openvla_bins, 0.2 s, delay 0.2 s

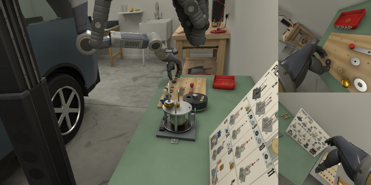R 5 -68 245, 8 90 42, 99 -4 -11, 96, tips 15 -12 123, 21 106 124, 4 106 125, -13 107 122, -28 104 102. L 187 -86 1084, 11 90 43, -76 35 -55, 35, tips 15 -22 124, 24 -71 126, 7 -72 125, -10 -40 66, -21 -39 59. Base. Camera 1288, -8 -91 -42

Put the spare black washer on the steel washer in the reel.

128 128 128 128 128 128 255 128 128 128 128 128 128 128 128 128 128 128 128 128 128 128 128 128 127 128 128 128 91 128 128 128 128 128 128 128 128 128 128 128 128 128 128 128 128 128 128
